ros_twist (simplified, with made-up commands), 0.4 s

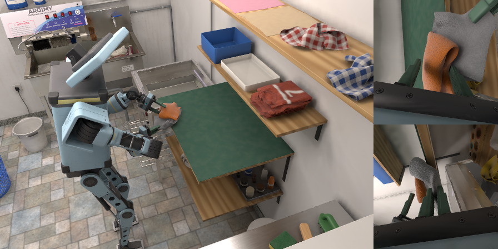R 359 103 875, 92 40 -2, -2 -2 -100, 8. L 413 195 937, 75 -42 -51, -44 25 -86, 60. Base. Camera 157 -1357 2092, 20 75 -64, 95 -30 -5

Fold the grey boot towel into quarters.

right_twist: {linear: {x: 0.000, y: 0.000, z: 0.000}, angular: {x: 0.00, y: 0.00, z: 0.00}}
right_gripper: {position: 0.007}
left_twist: {linear: {x: -0.008, y: 0.006, z: -0.019}, angular: {x: 0.01, y: 0.01, z: 0.00}}
left_gripper: {position: 0.032}
cmd_vel: {linear: {x: 0.000, y: 0.000}, angular: {z: 0.000}}
